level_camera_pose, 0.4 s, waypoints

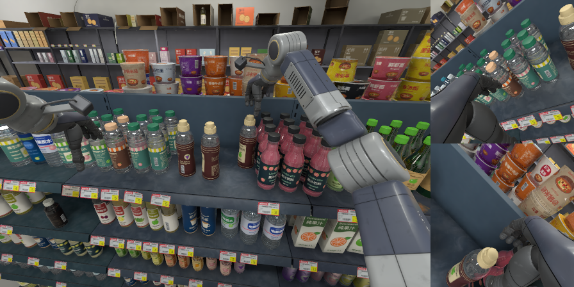R 133 193 621, -2 99 14, -15 -15 98, 66, tips 15 6 125, 21 87 126, 4 87 126, -12 88 122, -27 90 109. L -324 235 396, -3 98 20, 15 21 -97, 96, tips 15 12 123, 21 -106 124, 4 -106 125, -13 -107 122, -28 -104 102. Camera 458, 0 48 88, 100 0 0
R533548405498599514485485598066t500500500i500500500m500500500r500500500l500500500 L419559349497598520515521403096t500500500i500500500m500500500r500500500l500500500

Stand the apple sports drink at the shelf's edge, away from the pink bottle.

R532549410498599515485485598067i500501500l500501500 L419559349497598519515520403096
